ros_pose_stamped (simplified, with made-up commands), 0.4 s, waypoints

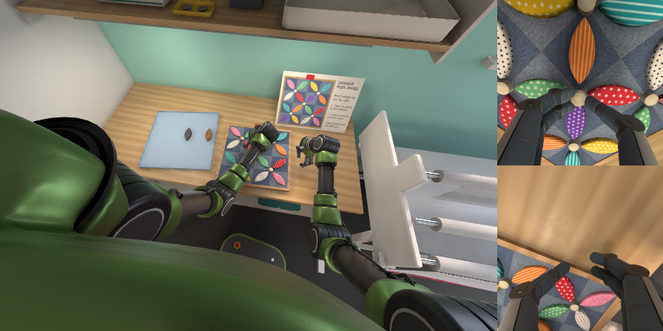R 611 -70 83, 0 0 -100, -74 -67 0, 29, tips 0 -24 145, 12 23 146, -12 23 147. L 600 171 54, 0 0 -100, 54 84 0, 13, tips 0 15 144, 12 -15 146, -12 -14 146. Base. Camera 95 22 882, 43 16 -89, 35 -94 0
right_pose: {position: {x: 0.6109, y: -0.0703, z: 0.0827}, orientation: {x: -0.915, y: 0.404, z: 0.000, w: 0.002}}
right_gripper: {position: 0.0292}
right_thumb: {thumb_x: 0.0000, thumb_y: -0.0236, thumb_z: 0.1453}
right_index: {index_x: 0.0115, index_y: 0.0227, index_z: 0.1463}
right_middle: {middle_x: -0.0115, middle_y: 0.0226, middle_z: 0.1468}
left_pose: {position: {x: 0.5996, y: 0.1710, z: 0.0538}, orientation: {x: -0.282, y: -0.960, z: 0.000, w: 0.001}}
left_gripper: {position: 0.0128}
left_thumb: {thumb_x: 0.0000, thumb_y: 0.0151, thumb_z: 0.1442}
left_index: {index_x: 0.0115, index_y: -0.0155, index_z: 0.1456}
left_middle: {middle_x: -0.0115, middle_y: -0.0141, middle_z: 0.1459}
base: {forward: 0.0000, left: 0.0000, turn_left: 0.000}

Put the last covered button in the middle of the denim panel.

right_pose: {position: {x: 0.6110, y: -0.0706, z: 0.0827}, orientation: {x: -0.915, y: 0.404, z: 0.000, w: 0.001}}
right_gripper: {position: 0.0297}
right_thumb: {thumb_x: 0.0000, thumb_y: -0.0237, thumb_z: 0.1452}
right_index: {index_x: 0.0115, index_y: 0.0222, index_z: 0.1464}
right_middle: {middle_x: -0.0115, middle_y: 0.0225, middle_z: 0.1468}
left_pose: {position: {x: 0.6002, y: 0.1708, z: 0.0390}, orientation: {x: -0.282, y: -0.960, z: 0.000, w: 0.002}}
left_gripper: {position: 0.0004}
left_thumb: {thumb_x: 0.0000, thumb_y: 0.0024, thumb_z: 0.1392}
left_index: {index_x: 0.0115, index_y: -0.0064, index_z: 0.1423}
left_middle: {middle_x: -0.0115, middle_y: -0.0032, middle_z: 0.1419}
